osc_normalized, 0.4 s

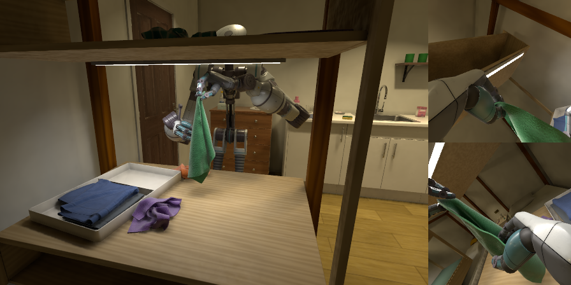R 749 -9 1101, 14 96 -24, 99 -15 0, 34, tips 22 31 153, 30 86 154, 6 85 154. L 801 25 1299, 70 -42 -58, -29 57 -77, 0, tips 21 -44 154, 31 -62 155, 6 -61 153. Base. Camera 1846 365 1383, -93 -25 -27, -25 97 0

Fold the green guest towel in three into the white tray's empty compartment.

[0.000, 0.000, 0.000, 0.000, 0.000, 0.000, 0.65, 0.001, 0.031, 0.000, 0.000, -0.042, 0.000, 0.000, -0.041, 0.000, 0.000, 0.000, 0.000, 0.000, 0.000, 0.000, 1.00, 0.000, 0.000, 0.000, 0.000, 0.000, 0.000, 0.000, 0.000, 0.000, 0.000, 0.000, 0.000]
